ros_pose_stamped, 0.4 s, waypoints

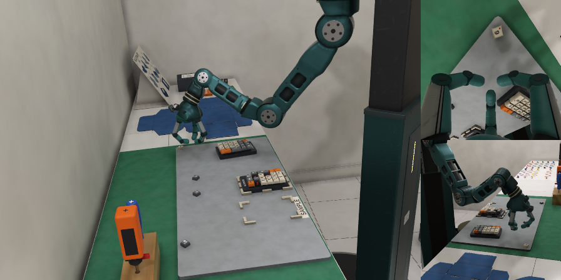R 524 213 60, -1 0 -100, -51 -86 1, 25, tips 0 -21 136, 18 10 137, -18 10 136. Base. Camera -482 1188 663, 63 -67 -39, -75 -65 -9
pose: {position: {x: 0.5245, y: 0.2128, z: 0.0601}, orientation: {x: 0.965, y: -0.263, z: -0.006, w: 0.002}}
gripper: {position: 0.0249}
thumb: {thumb_x: 0.0000, thumb_y: -0.0212, thumb_z: 0.1361}
index: {index_x: 0.0180, index_y: 0.0104, index_z: 0.1365}
middle: {middle_x: -0.0175, middle_y: 0.0101, middle_z: 0.1364}
base: {forward: 0.0000, left: 0.0000, turn_left: 0.000}

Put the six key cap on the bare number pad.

pose: {position: {x: 0.6085, y: 0.2003, z: 0.0487}, orientation: {x: 0.924, y: -0.382, z: 0.000, w: 0.002}}
gripper: {position: 0.0248}
index: {index_x: 0.0180, index_y: 0.0106, index_z: 0.1364}
middle: {middle_x: -0.0175, middle_y: 0.0104, middle_z: 0.1363}
